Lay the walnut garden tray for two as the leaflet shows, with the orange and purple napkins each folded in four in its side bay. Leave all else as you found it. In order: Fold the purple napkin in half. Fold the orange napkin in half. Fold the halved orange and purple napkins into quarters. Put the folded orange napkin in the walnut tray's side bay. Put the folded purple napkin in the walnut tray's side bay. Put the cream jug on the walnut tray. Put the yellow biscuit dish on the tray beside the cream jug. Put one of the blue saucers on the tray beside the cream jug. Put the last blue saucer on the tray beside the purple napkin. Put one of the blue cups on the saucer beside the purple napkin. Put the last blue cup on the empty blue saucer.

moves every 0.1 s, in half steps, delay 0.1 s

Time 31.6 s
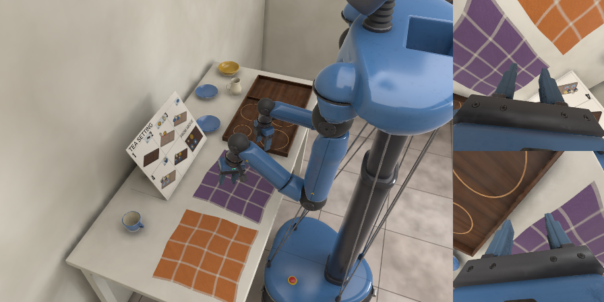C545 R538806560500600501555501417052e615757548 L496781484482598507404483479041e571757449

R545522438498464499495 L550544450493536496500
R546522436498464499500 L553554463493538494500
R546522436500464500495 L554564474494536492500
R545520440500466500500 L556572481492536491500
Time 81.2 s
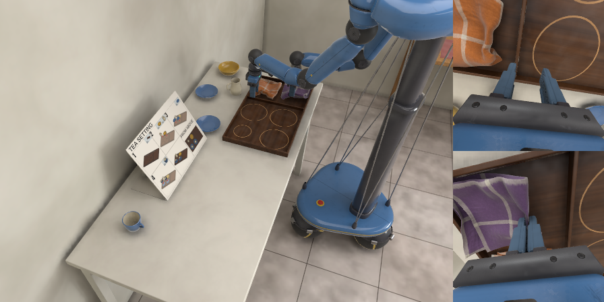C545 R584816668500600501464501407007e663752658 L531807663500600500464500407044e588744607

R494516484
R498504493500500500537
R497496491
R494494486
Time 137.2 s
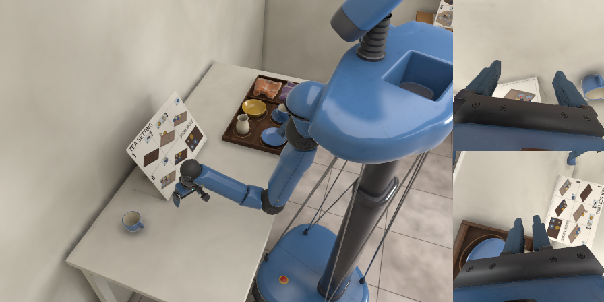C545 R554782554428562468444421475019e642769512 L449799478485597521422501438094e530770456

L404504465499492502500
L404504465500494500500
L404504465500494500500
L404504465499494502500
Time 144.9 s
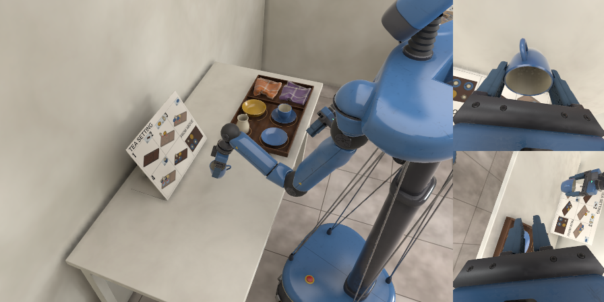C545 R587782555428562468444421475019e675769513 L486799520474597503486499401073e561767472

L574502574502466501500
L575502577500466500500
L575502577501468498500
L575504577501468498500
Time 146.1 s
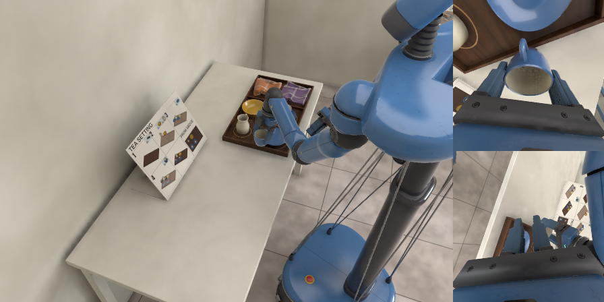C545 R587782555428562468444421475019e675769513 L538802573479596484561500421073e572755506

L569502569500470500500
L555500554500476500500
L539500537502484499500
L520500518502492499500
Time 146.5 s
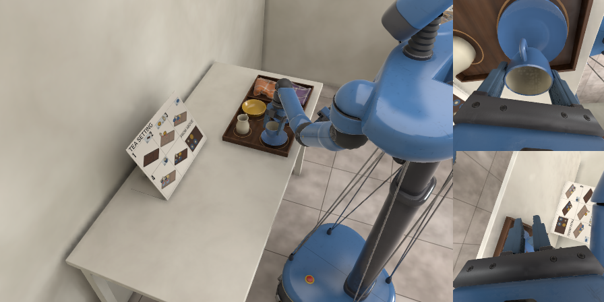C545 R587782555428562468444421475019e675769513 L551803585483596480575500434073e575745518

L505498506
hold
hold
L502514501
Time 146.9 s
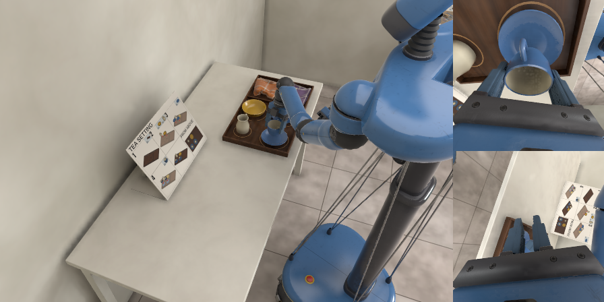C545 R587782555428562468444421475019e675769513 L551802586483597480576500435073e576744519

L503528503
L505534506
L503534505
L501528502
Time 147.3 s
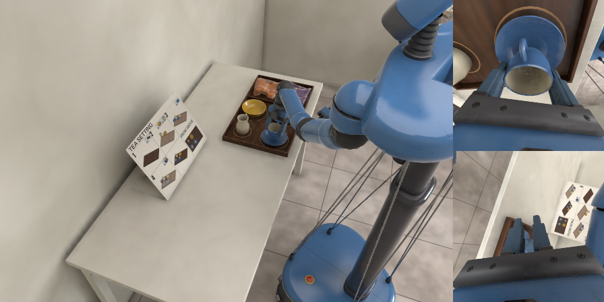C545 R587782555428562468444421475019e675769513 L552810587483597480576500435073e576743520

L502520501500500500521
L502510501
hold
hold
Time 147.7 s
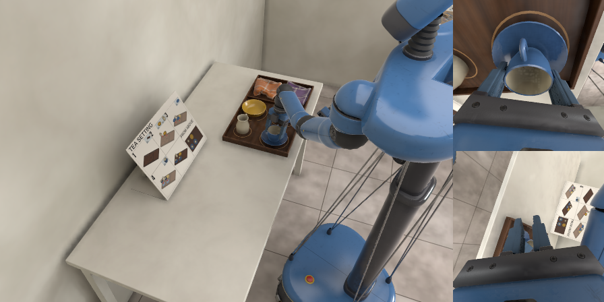C545 R587782555428562468444421475019e675769513 L552812587483597480576500435075e576741521

hold
hold
hold
hold
R500500500500500500540 L502478501
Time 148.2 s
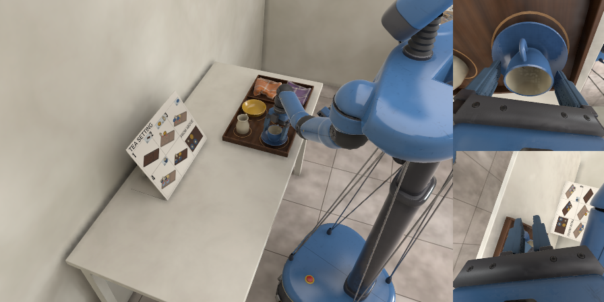C545 R587782555428562468444421475019e675769513 L552812587483597480576500435094e576742521

R500500500500500500540 L503456503502500501500
R500498500500500500540 L504436507506500502500
R501498498500500500540 L504422507512502503500
R501500498500500500540 L502408509520502504500
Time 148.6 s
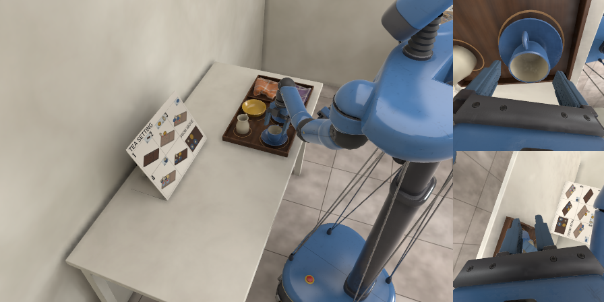C545 R587782555428562468444421475040e675769513 L553799588482597485575504434094e577745518

R500500500500500500540 L498404506527500506500
R500500500500500500540 L498404506529500507500
L498410506529500507500
L498428508523498507500
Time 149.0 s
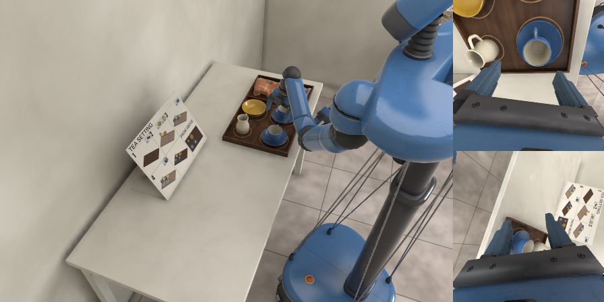C545 R587782555428562468444421475059e675770513 L553778590477597507574522437094e578751513

L498450506515498505500
L499474504
L498492499502500501500
hold
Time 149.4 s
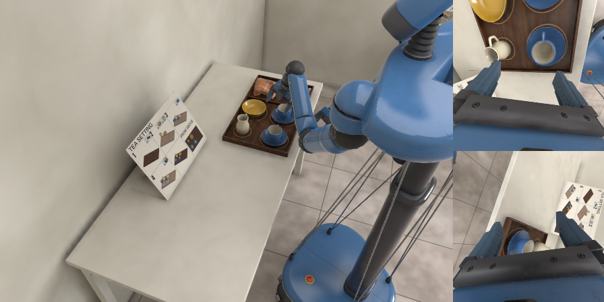C545 R587782555428562468444421475094e675769513 L552772590475596513574528439094e578751512

L500500500
hold
hold
hold
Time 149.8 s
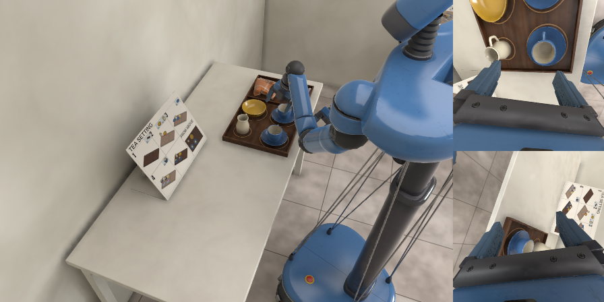C545 R587782555428562468444421475094e675769513 L552772590475596513574528439094e578751512

hold
hold
hold
hold
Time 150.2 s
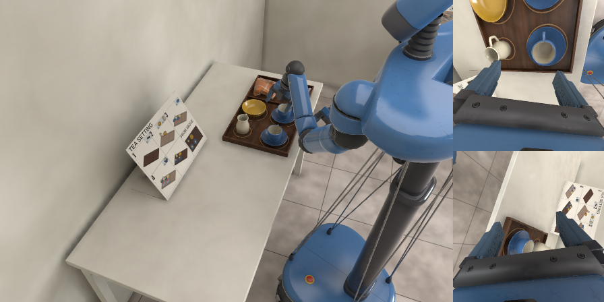C545 R587782555428562468444421475094e675769513 L552772590475596513574528439094e578751512

done
